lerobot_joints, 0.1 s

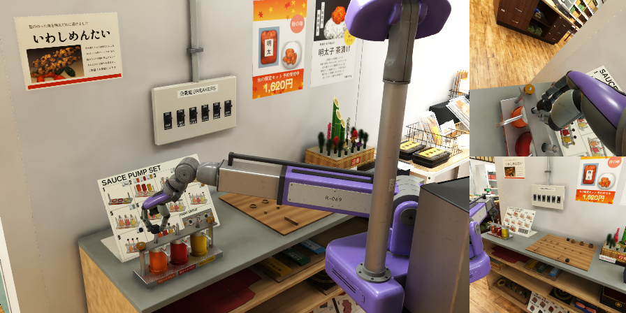R joints -57 95 161 1 -57 -2, 449 639 180, 0 0 -100, 53 85 1, 21, tips 14 29 122, 23 65 122, 4 65 123, -8 28 65, -17 31 57. Torso joints 630. Base. Camera -859 899 925, 86 -35 -36, -38 -92 0
{"j1.pos": -56.6, "j2.pos": 94.6, "j3.pos": 160.9, "j4.pos": 1.0, "j5.pos": -57.2, "j6.pos": -1.7, "grip.pos": 23, "thumb_x.pos": 14.2, "thumb_y.pos": 28.5, "thumb_z.pos": 121.6, "index_x.pos": 22.9, "index_y.pos": 64.8, "index_z.pos": 122.5, "middle_x.pos": 4.5, "middle_y.pos": 64.7, "middle_z.pos": 122.9, "ring_x.pos": -7.7, "ring_y.pos": 28.3, "ring_z.pos": 64.6, "little_x.pos": -16.8, "little_y.pos": 30.5, "little_z.pos": 56.8, "t1.pos": 630.0, "forward.pos": 0.0, "left.pos": 0.0, "turn_left.pos": 0.0}

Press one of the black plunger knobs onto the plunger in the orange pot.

{"j1.pos": -56.6, "j2.pos": 94.1, "j3.pos": 160.5, "j4.pos": 1.0, "j5.pos": -56.7, "j6.pos": -1.7, "grip.pos": 7, "thumb_x.pos": 17.6, "thumb_y.pos": 59.1, "thumb_z.pos": 107.7, "index_x.pos": 21.5, "index_y.pos": 49.0, "index_z.pos": 117.6, "middle_x.pos": 5.1, "middle_y.pos": 47.6, "middle_z.pos": 115.7, "ring_x.pos": -7.9, "ring_y.pos": 28.2, "ring_z.pos": 63.8, "little_x.pos": -16.3, "little_y.pos": 30.5, "little_z.pos": 57.5, "t1.pos": 630.1, "forward.pos": 0.0, "left.pos": -0.1, "turn_left.pos": 0.0}
